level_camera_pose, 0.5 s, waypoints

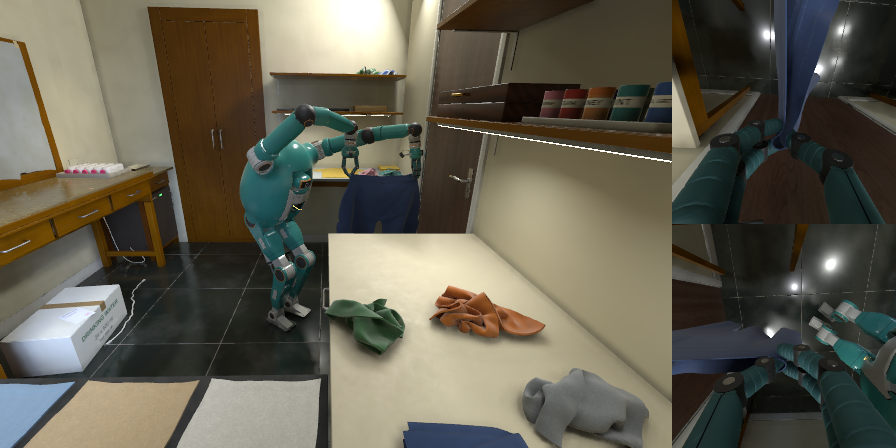R 78 326 1599, 1 100 0, -100 1 -4, 0, tips 0 -7 147, 12 1 146, -12 5 147. L 429 330 1617, 12 99 3, -3 -2 100, 0, tips 0 5 146, 12 -9 146, -12 -8 148. Base. Camera 1347, 0 36 93, 100 -1 0
R519581650501600500400501496000t500500500i500500500m500500500 L607583654512599503497498600000t500500500i500500500m500500500 B500500500

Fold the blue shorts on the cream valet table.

R518582650500600500400500496000t500532480i500480487m500478487 L609583655514599502496498600000t500471480i500523489m500526486 B498519494
